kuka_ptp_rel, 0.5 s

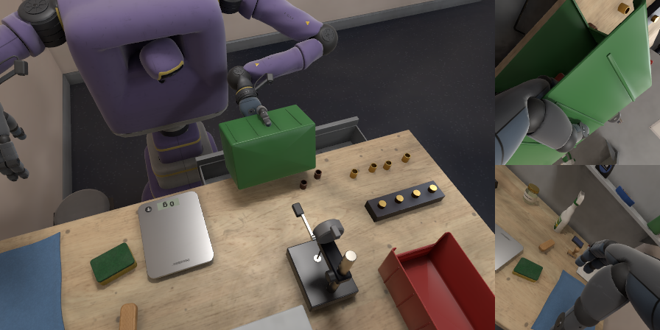R joints 83 57 -45 115 69 -102 45, 481 -305 323, 0 -1 -100, 100 0 0, 83, tips 17 -11 104, 26 92 107, 7 92 107. L joints 56 57 -91 141 -29 -85 -87, 448 237 183, 89 1 45, -45 -1 89, 0, tips 17 -32 104, 26 -45 105, 7 -45 105. Torso joints 398. Camera 1024 0 848, -57 18 -80, 31 95 -1

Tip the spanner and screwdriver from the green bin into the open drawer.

L: PTP_REL {A1 -4.51, A2 -0.47, A3 -3.30, A4 -1.34, A5 -14.40, A6 -1.60, A7 2.96}
